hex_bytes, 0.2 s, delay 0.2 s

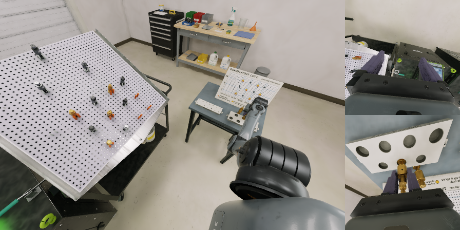R 605 739 576, 19 94 28, -83 0 56, 27. L -325 272 -187, 0 100 0, -51 0 -86, 94. Base. Head -60 52. Camera 1611, 0 79 61, 100 0 0

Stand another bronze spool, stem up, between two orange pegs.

7E28007A5800800800FFF800800800800800800000800800800800800
